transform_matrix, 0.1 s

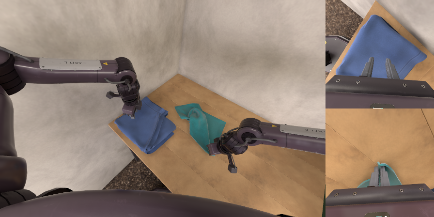R 383 -229 805, 19 5 -98, -24 97 0, 4. L 500 195 917, 11 9 -99, 99 -9 10, 30. Base. Head 6 52. Camera 131 7 1451, 62 6 -79, 10 -100 0
right matrix: -0.952 -0.239 0.193 0.383 -0.235 0.971 0.046 -0.229 -0.198 -0.002 -0.980 0.805; gripper: 0.004
left matrix: 0.078 0.991 0.109 0.500 0.992 -0.088 0.088 0.195 0.097 0.101 -0.990 0.917; gripper: 0.030
base: 0.000 0.000 0.000
head: 0.098 0.900

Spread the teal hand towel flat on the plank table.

right matrix: -0.952 -0.240 0.193 0.380 -0.235 0.971 0.046 -0.230 -0.198 -0.001 -0.980 0.806; gripper: 0.000
left matrix: 0.078 0.991 0.109 0.500 0.992 -0.087 0.087 0.195 0.096 0.102 -0.990 0.918
head: 0.100 0.900
